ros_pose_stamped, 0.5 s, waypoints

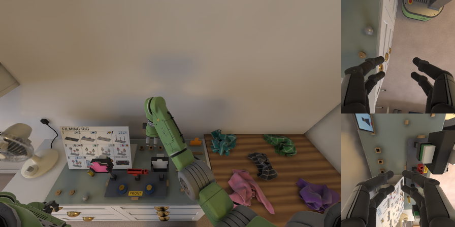R 521 102 283, -1 15 -99, -100 2 1, 16, tips 18 -16 146, 18 16 147, -18 16 146, -18 -16 146. L 196 549 138, 0 -1 -100, -99 -16 0, 59, tips 18 38 146, 18 -37 147, -18 -37 147, -18 37 147. Base. Camera 115 3 887, 72 0 -70, 0 -100 0
right_pose: {position: {x: 0.5206, y: 0.1020, z: 0.2825}, orientation: {x: -0.699, y: 0.711, z: 0.056, w: 0.051}}
right_gripper: {position: 0.0162}
right_thumb: {thumb_x: 0.0182, thumb_y: -0.0160, thumb_z: 0.1461}
right_index: {index_x: 0.0184, index_y: 0.0162, index_z: 0.1466}
right_middle: {middle_x: -0.0184, middle_y: 0.0157, middle_z: 0.1462}
right_ring: {ring_x: -0.0184, ring_y: -0.0158, ring_z: 0.1464}
left_pose: {position: {x: 0.1959, y: 0.5492, z: 0.1383}, orientation: {x: 0.763, y: -0.647, z: 0.001, w: 0.002}}
left_gripper: {position: 0.0586}
left_thumb: {thumb_x: 0.0179, thumb_y: 0.0377, thumb_z: 0.1464}
left_index: {index_x: 0.0184, index_y: -0.0368, index_z: 0.1466}
left_middle: {middle_x: -0.0184, middle_y: -0.0374, middle_z: 0.1466}
left_ring: {ring_x: -0.0184, ring_y: 0.0375, ring_z: 0.1468}
base: {forward: 0.0000, left: 0.0000, turn_left: 0.000}

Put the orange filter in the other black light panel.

right_pose: {position: {x: 0.6036, y: -0.0610, z: 0.2239}, orientation: {x: -0.705, y: 0.709, z: 0.020, w: 0.017}}
right_gripper: {position: 0.0160}
right_thumb: {thumb_x: 0.0181, thumb_y: -0.0161, thumb_z: 0.1461}
right_index: {index_x: 0.0184, index_y: 0.0156, index_z: 0.1467}
right_middle: {middle_x: -0.0184, middle_y: 0.0151, middle_z: 0.1463}
right_ring: {ring_x: -0.0184, ring_y: -0.0159, ring_z: 0.1464}
left_pose: {position: {x: 0.1958, y: 0.5494, z: 0.1383}, orientation: {x: 0.763, y: -0.647, z: 0.001, w: 0.002}}
left_gripper: {position: 0.0585}
left_thumb: {thumb_x: 0.0179, thumb_y: 0.0376, thumb_z: 0.1464}
left_index: {index_x: 0.0184, index_y: -0.0372, index_z: 0.1467}
left_middle: {middle_x: -0.0184, middle_y: -0.0375, middle_z: 0.1466}
left_ring: {ring_x: -0.0184, ring_y: 0.0377, ring_z: 0.1466}
base: {forward: 0.0001, left: -0.0001, turn_left: 0.000}
